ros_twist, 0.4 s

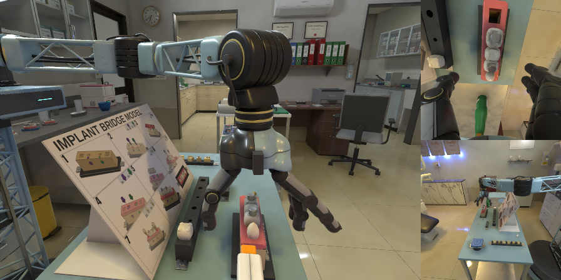R 909 -122 964, 5 0 -100, 99 15 5, 138, tips 0 -82 176, 30 80 179, 0 79 178, -30 124 157. Camera 917 -481 1224, -23 93 -29, 97 23 -1

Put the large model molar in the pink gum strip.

twist: {linear: {x: -0.015, y: -0.001, z: 0.070}, angular: {x: 0.01, y: -0.02, z: -0.04}}
gripper: {position: 0.112}
thumb: {thumb_x: 0.000, thumb_y: 0.020, thumb_z: -0.001}
index: {index_x: 0.000, index_y: -0.034, index_z: -0.001}
middle: {middle_x: 0.000, middle_y: -0.034, middle_z: -0.001}
ring: {ring_x: 0.000, ring_y: 0.000, ring_z: 0.000}
